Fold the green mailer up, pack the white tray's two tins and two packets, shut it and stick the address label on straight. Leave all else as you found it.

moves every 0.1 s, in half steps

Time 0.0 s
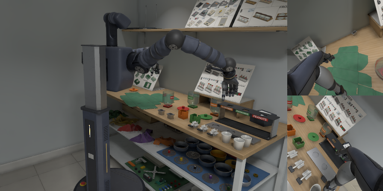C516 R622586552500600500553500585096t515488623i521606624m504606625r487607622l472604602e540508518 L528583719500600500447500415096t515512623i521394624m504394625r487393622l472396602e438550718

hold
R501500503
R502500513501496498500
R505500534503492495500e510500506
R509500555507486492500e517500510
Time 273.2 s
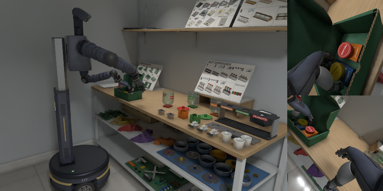C516 R489616683489599508555500584096t515488623i521606624m504606626r488607622l472603603e453540590 L459638764496597526401500484068t515495625i521412626m504412626r488412622l473411609e364608777

Lt501500500l500499500
hold
Ll499498500
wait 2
R512504531504504516500 L500458500
R522508560509508531500 L498416496
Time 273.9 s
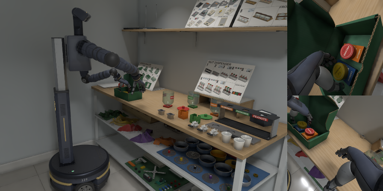C516 R491616688480598510556503582096t515488623i521605624m504606626r488607622l472603603e455541592 L459631764496597526401500484068t515494625i521412626m504412626r488411622l472411609e364608777

R528510573510508534500 L483414485
R528510573510508534500e551524566 L465428472e509500493
R525510571511508537500 L458436461498496492500e493504489
R523510570512508535500 L461442460497494482500
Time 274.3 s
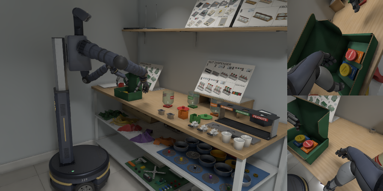C516 R496618704455587519559513580096t515488623i521605624m504606626r488607622l472603603e466547607 L452616758501597524402505483068t515494625i521412626m504412626r488411622l472411609e366608775

R523512570510508534500 L481444473495492474500
R525510571510508534500 L504444489495490469500t500497500i500503500m500504500r500503500l500503500e495500501
R527512572510508534500 L515446495493490468500t500496500i500504500m500505500r500504500l500504500e501498510
R526514574510508534500 L515444498493490468500i500504500m500505500l500502500
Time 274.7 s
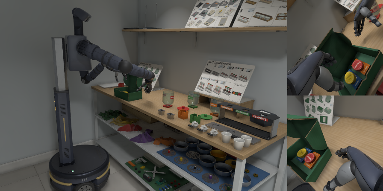C516 R501620720435571529559522578096t515488623i521605624m504606626r488607622l472603603e472557624 L453603755522595521407527475061t515492625i521415626m504416626r488414622l473417611e364609775

R515516576510506534500 L514444497495490466500t499500500i500499500m500501500r500503500l499500499
R503516581507500532500 L516444493496492467500t500491499i500504499m500503499l499498498e509498508
R476520583501488522500 L524436491495492469500t500498500i500502500m500501500l499495498e535492516
R453522579498480511500 L535430493495492474500t500492500i500505500m500503500l499498498e560486517
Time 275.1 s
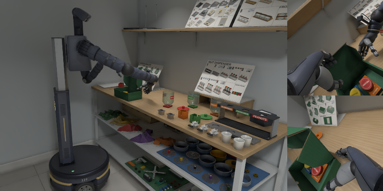C516 R497624738421554527549531581096t515488623i521605624m504606626r488607622l472603603e474565647 L459589753543588520418547467054t515487624i521418625m504418625r488417622l473415609e367608776

R457516544498486503500 L548428489499496483500t500502500i500500501m500499500e587478510
R474506508497496501500 L561430488i500499500m500499500l500501500e602474493
R489500491 L578448495498500503500m500499500e597472481
R493500491 L589470511496500511500e586468484
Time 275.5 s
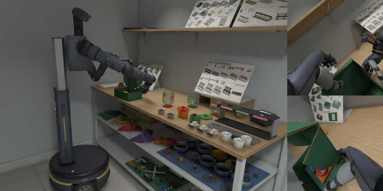C516 R492625741419554523546533583096t515488623i521606624m504606626r488607622l472603603e474566651 L474576752545587519420549466056t515488624i521418625m504418625r488417622l472415609e388603775

R497500498 L596490527492500516500e579456508
L593502535491500518500e575444538
L575504531492500516500e558446547
L552504522493500512500e540458538
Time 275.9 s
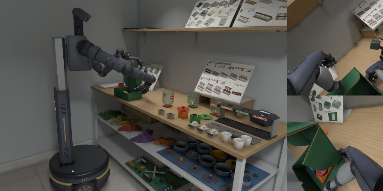C516 R492625741419554523546533583096t515488623i521606624m504606625r488607622l472603603e474566650 L492576758533593514414536463056t515488624i521418625m504418625r488417622l473415609e404592780

L526502511e517478522
hold
hold
hold
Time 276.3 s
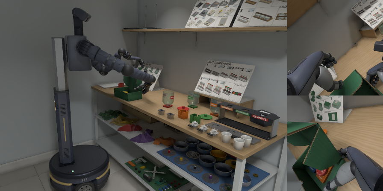C516 R492625741419554523546533583096t515488623i521606624m504606625r488607622l472603603e474566650 L494577759532594513414534463056t515488624i521418625m504418625r488417622l473415609e406589783

L492520490497500510500e502492515
L484540481493502519500e504484528
L472540476493502519500e501488522
L464532471492500516500e496502502
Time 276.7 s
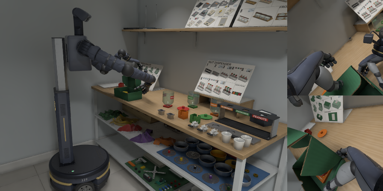C516 R492625741419554523546533583096t515488623i521606624m504606625r488607622l472603603e474566650 L489584754520597509410522462056t515488624i521418625m504418625r488417622l473415609e407587786

L460532469493500515500e493512489
L463536468493500515500
L466540471493500515500t499501500
L469540474496500511500
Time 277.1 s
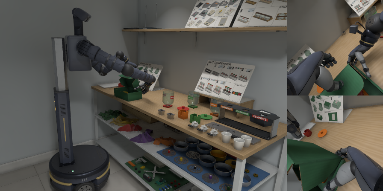C516 R492625741419554523546533583096t515488623i521606624m504606625r488607622l472603603e474566650 L480592747510599504408510461057t515489624i521418625m504418625r488417622l473415609e404590783

L475536480498500508500
L484526488499500506500
L492514493t499499500
L498506499
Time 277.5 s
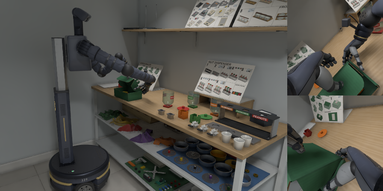C516 R492625741419554523546533583096t515488623i521606624m504606625r488607622l472603603e474566650 L477597745506600503408507461058t515490624i521418625m504418625r488417622l473415609e402593781

hold
Lt499498501
L500502500499500502500t499502501i500496500m500495500r500496500l500495500
L495506492495500509500t499504500i500495500l500496500e510490506
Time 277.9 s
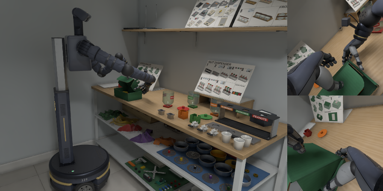C516 R492625741419554523546533583096t515488623i521606624m504606625r488607622l472603603e474566650 L477597744505600502408505461061t515491625i521415625m504415626r488415622l472412609e402593781

L489510484491500518500e520480510
L487514483493500519500t500503500l500499500e518480509
L486516485492500516500t501501500e513486510
L487516490495500513500e507490511
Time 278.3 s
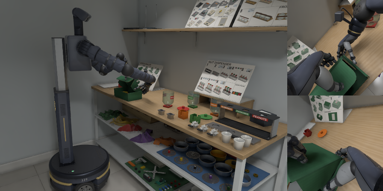C516 R492625741419554523546533583096t515488623i521606624m504606625r488607622l472603603e474566650 L473601741491600496408490461067t515494625i521413625m504413625r488413622l472410609e405589783

L491512495497500510500e505492508
L495506497e502496504
hold
hold
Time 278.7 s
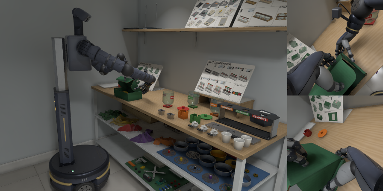C516 R492625741419554523546533583096t515488623i521606624m504606625r488607622l472603603e474566650 L472602740488599495409487461067t515494625i521412625m504413625r488413622l472410609e406588785

hold
L502508504502500492500e494494517
L505518508505500487500i500501500e490492532
L505524508505500487500e487496525
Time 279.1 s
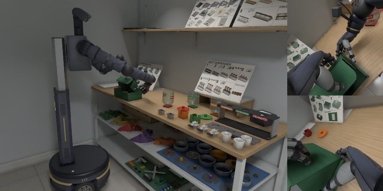C516 R492625741419554523546533583096t515488623i521606624m504606625r488607622l472603603e474566650 L473604741494600498408494461068t516495625i521413625m504413625r488413622l472410609e405587788

L506524506503500490500t500495500i500503500m500502500r500505500l500506500
L508524507t500492500i500504500
L508526507501500498500t499498500i500499500m500499500r500498499l500499500
L504522505501500498500l500497500
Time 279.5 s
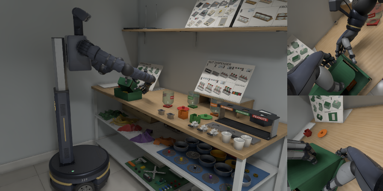C516 R492625741419554523546533583096t515488623i521606624m504606625r488607622l472603603e474566650 L475609742498600499408498461066t516495625i521414625m504413625r488415622l472412609e402588790

L502516504i500497500
Ll500499500
L502504501t499497500
Li500501500
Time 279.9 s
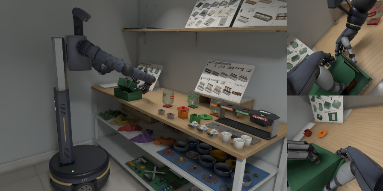C516 R492625741419554523546533583096t515488623i521606624m504606625r488607622l472603603e474566650 L475611742498600499408498461069t516496624i521412625m504412625r488412621l472410609e402589790

Lt498496500
Ri501500500 L500502500502500497500t498495500
L495510497505500487500
L489520491510500476500t499495500
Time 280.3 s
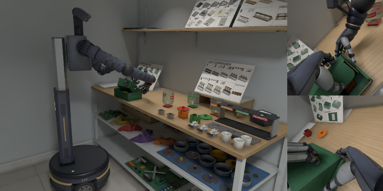C516 R492625741419554523546533583096t515488623i521606624m504607625r488607622l472603603e474566650 L475612742505600502408505461068t515495624i521413625m504412625r488412621l472411609e400590790

L486528489511500469500t499495500
L486530489511502469500
Ri499499501m499499500 L485532491513500471500t500495500
L486532492513500471500e471516506
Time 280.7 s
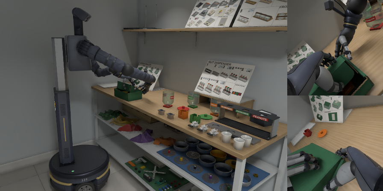C516 R492625741419554523546533583096t515488623i521607624m504607625r488607622l472603603e474566650 L472618740526596512412529462066t514493624i521413625m504412625r488412621l472411609e393594791

L490526494510500476500
L493518496506500483500
L497510498
Rm500499500 Lt501497500
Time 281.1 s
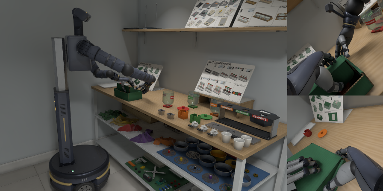C516 R492625741419554523546533583096t515488623i521606624m504607625r488607622l472603603e474566650 L471621739536592515415539464065t514493624i521413625m504412625r488412621l472411609e389596791

hold
Ri501498500
L500500500
L491496495495500513500t501498501
Ri500497501 L483492490489500526500
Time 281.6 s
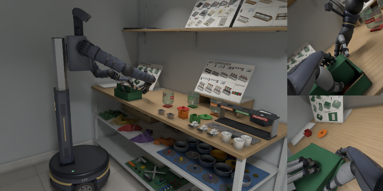C516 R492625741419554523546533583096t515488623i521605624m504606625r488607622l472603603e474566650 L469621739530595512413533463068t515494624i521411625m504411626r488412621l472411609e389596791

Ri500496501 L484496488488500532500m500501500
Ri500500501 L488506488488500532500
Ri500502500 L491516492486500531500e514496492
Ri500503500 L494524494487500529500m501504500
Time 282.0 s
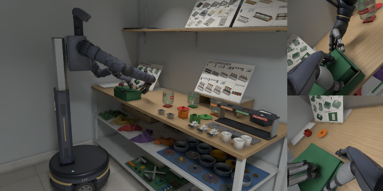C516 R492625741419554523546533583096t515488623i521605625m504606625r488607622l472603603e474566650 L466623736507600503408507461065t516491625i521413625m504410625r488412621l472411609e392596789

L498524496492502521500t500501499
L498520499t499502499
L498512499499500502500
Lt499502500m500502500
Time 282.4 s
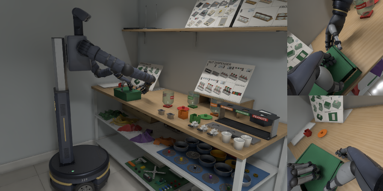C516 R492625741419554523546533583096t515488623i521606624m504606625r488607622l472603603e474566650 L466625736501600501408501461065t515492624i521413625m504413625r488412621l472411609e393596788

hold
Lt500502500
R505496496t500504501i500492501m500496500r500496500l500496502 L497502501t500502500i500499500
R522470476t500511501i500484501m500488500r500488500l500490505 L494466506
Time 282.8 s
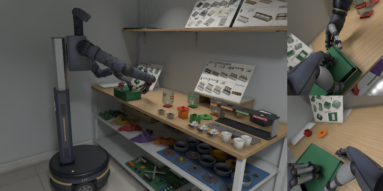C516 R492624740419554523545533583096t515490624i521601625m504604625r488604622l473600605e474566650 L465625736500600500408500461066t515494624i521413625m504414625r488412621l472411609e393596788

R539444451499500497500t500511501m500488500r500488500l500490505 L491428518500502500500
R531440432496502488500t500512500i500494500m500488500r500488500l500495502e514450427 L481424543501504494500m500499500e497478545
R513448428490506478500t500505500i500498500m500495500r500495500l500498501e507442406 L468442569503504490500t500495500i500505500m500504500r500505500l500503500e468478569
R495462434487506471500t500501500i500498500m501500500r500496500e498444403 L460454583504504489500t500488500i500511500m500505500r500511500l500511500e448476579
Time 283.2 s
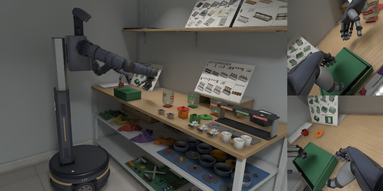C516 R498612725427565523552531580073t515503624i521590625m504591625r488591622l472592608e476556635 L461610747506600502407506464062t515492624i521415625m504416625r488414621l473413610e391592797

R482472440486506468500t500506500i500496500m500499500 L457460586504506489500
R478480443486506468500t500502500i500499500m500498500 L460462586504508489500t500496500i500505500m500505500r500505500l500503499
R478482443486506468500i500501500 L462462582504506489500t500497500i500502500m500505500r500502500l500501500
R478482443486508468500 L470470566503504490500t501493500i500504500m500502500
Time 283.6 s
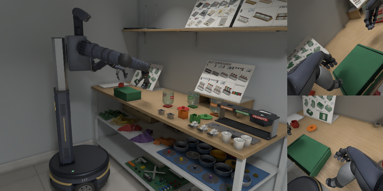C516 R495609712447583518563525573069t515505624i521589625m504589625r488590622l472592608e473545617 L452602766515599505406515468046t515484624i521423625m504423625r488422621l473420609e375585814

R476484443487508467500 L479478546503504495500t500498500i500501500m500502500
R470490445486506468500 L488488523t500492499i500505500m500503500
R469496446486506468500 L496496507t500503500i500499500m500501500
R469498446486506468500 Lt500503500
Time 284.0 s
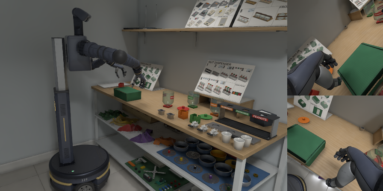C516 R489607700470595511572515567070t515505624i521589625m504589625r488590622l472592608e466538604 L450599770516599505406517470039t515480624i521426625m504425625r488423621l473421609e369581819

R466498447486506468500
R465500449486506468500
R466500452486506468500
R473500460488506474500
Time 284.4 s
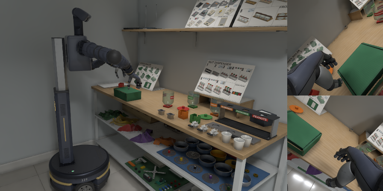C516 R482607688494600503578503563070t515505624i521589625m504589625r488590622l472592608e458538594 L450599770516599505406517470044t515483624i521424625m504424625r488423621l473421609e369581819

R483500471492504481500
R492500486496502491500 L502500501
hold
R500500500
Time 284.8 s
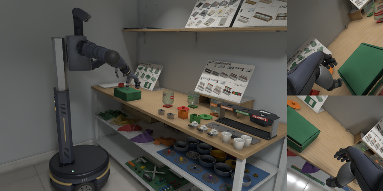C516 R481607686500600500579500561070t515505624i521589625m504589625r488590622l472592608e455538592 L450599770516599506406517470044t515483624i521424625m504424625r488423621l473421609e369581819

hold
hold
B500500496
B500500489
B500500480
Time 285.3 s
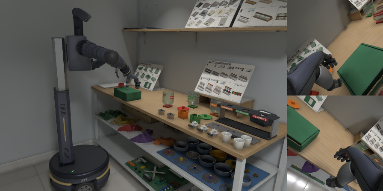C516 R481607684500600500580500560070t515505624i521589625m504589625r488590622l472592608e454538590 L451599769516599505406517471044t515483624i521424625m504424625r488423621l473421609e371581819

L501500498 B500500472
R499500497 B500500464
B500500457
B500500451
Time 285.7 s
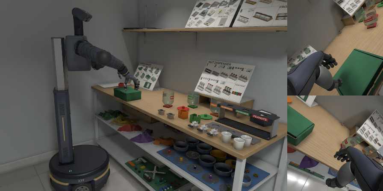C516 R479607671500600500586500552070t515505624i521589625m504589625r488590622l472592608e442538581 L458599759517599503403517481044t515483624i521424625m504424625r488423621l473421609e383581817

B500500445
R498500499 L499500497 B500500439
R499500497 B500500434
B500500429
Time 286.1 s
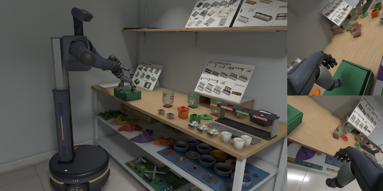C516 R472607650500600500594500535070t515505624i521589625m504589625r488590622l472592608e419538568 L468600740517599500401517499044t515483624i521424625m504424625r488423621l473421609e405581811

B500500426
B500500423
B500500421
B500500419
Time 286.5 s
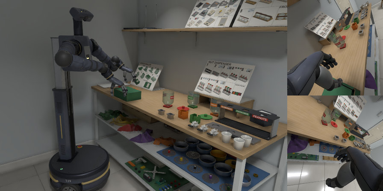C516 R460607628500600500599500515070t515505624i521589625m504589625r488590622l472592608e387538559 L474600717517599497403517520044t515483624i521424625m504424625r488423621l473421609e431581797

L500500500498500499500 B500500418
B500500418
B500500420
B500500422
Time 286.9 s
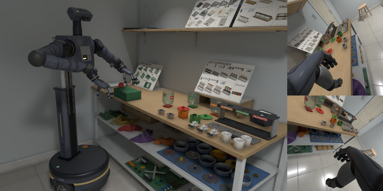C516 R436607604500600500599500487070t515505624i521589625m504589625r488590622l472592608e351538557 L476600685515598492413517546044t515483624i521424625m504424625r488423621l473421609e453581778

B500500424
B500500427
B500500432
B500500437
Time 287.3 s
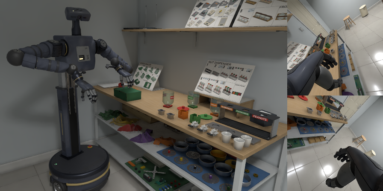C516 R413607589500600500594500465070t515505624i521589625m504589625r488590622l472592608e320538563 L470600660513598489425517564044t515483624i521424625m504424625r488423621l473421609e469581755

B500500442
B500500448
B500500455
R502500501 B500500462
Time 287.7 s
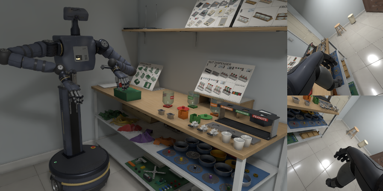C516 R397607583500600500587500452070t515505624i521589625m504589625r488590622l472592608e298538571 L463600644511598487436517574044t515483624i521424625m504424625r488423621l473421609e477581737

B500500469
L501500503 B500500477
R502500501 B500500485
L503498502 B500500493
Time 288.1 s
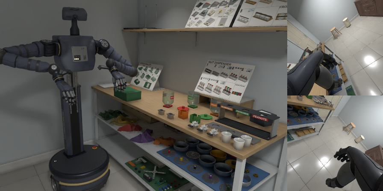C516 R386607580500600500583500444070t515505624i521589625m504589625r488590622l472592608e289538576 L458600636510598486443517580044t515483624i521424625m504424625r488423621l473421609e479581728

R502500501 B503500498
L502500501 B508500498
B515500496
B523500493
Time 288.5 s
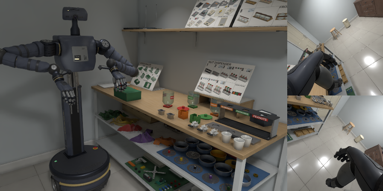C516 R387607579500600500582500443070t515505624i521589625m504589625r488590622l472592608e291538574 L459599634510598485443518580044t515483624i521424625m504424625r488423621l473421609e482581725

B530500491
B536500489
B542500487
B548499484
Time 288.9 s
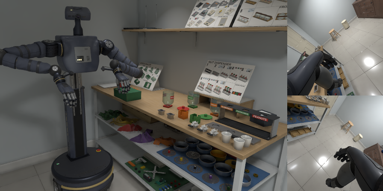C516 R394607565500600500580500440070t515505624i521589625m504589625r488590622l472592608e297538565 L468599617509598485446518582044t515483624i521424625m504424625r488423621l473421609e493581709

B553499482
B558499483
B562499483
B565499481
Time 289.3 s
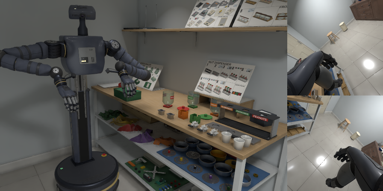C516 R403607544500600500577500436070t515505624i521589625m504589625r488590622l472592608e306538549 L479599592509598485451518585044t515483624i521424625m504424625r488423621l473421609e509581682

B567499480
L498500499 B569499479
R498500499 B570499478
B570499478
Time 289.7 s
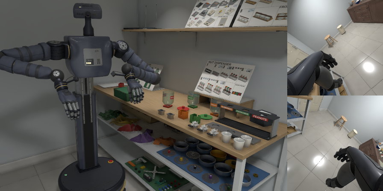C516 R412607518500600500573500431070t515505624i521589625m504589625r488590622l472592608e315538529 L491599561507598484456517588044t515483624i521424625m504424625r488423621l473421609e527581649

B570499478
B569499479
B567499480
B564499480
